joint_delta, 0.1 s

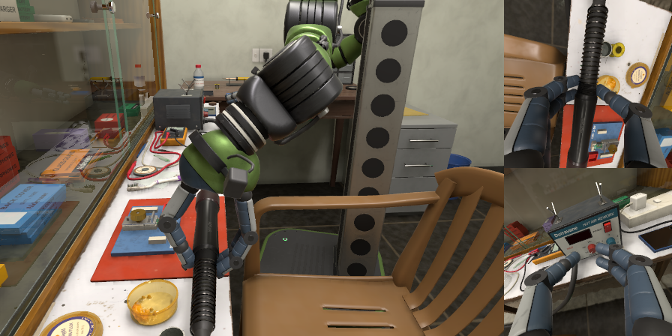R joints 6 -32 92 102 -65 -11, 379 -97 102, 92 30 -26, 24 -94 -25, 22, tips 0 -20 146, 12 19 146, -12 19 146. L joints 92 20 67 50 -66 94, 151 808 90, 12 24 -96, 91 36 21, 20, tips 0 18 144, 12 -19 146, -12 -21 146. Torso joints 690. Base. Camera 23 1133 348, 20 -90 -38, -98 -22 2

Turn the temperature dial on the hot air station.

R496501500499506491501t500500500i500500500m500500500 L500499503500500498485t500473487i500525488m500528488
